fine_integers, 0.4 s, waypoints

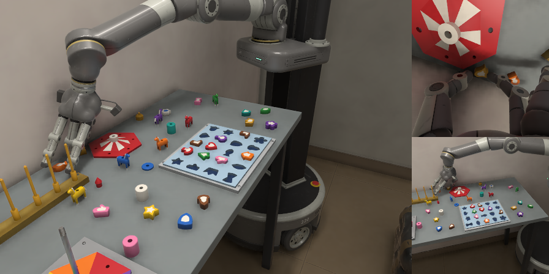R 862 187 827, 23 -16 -96, 56 83 0, 31, tips 0 -29 176, 30 125 157, 0 26 178, -30 124 157. Base. Camera 910 1042 1278, -41 -77 -49, -88 48 -2
86168,18688,82690,8337,27454,-1228,3136,0,-2881,17589,3034,12479,15672,0,2584,17809,-3034,12432,15722,0,0,0

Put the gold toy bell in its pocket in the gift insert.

86113,18694,82964,8322,27459,-1213,1152,0,-2450,17496,3034,12279,15872,0,1998,17632,-3034,12332,15822,-3,0,-3
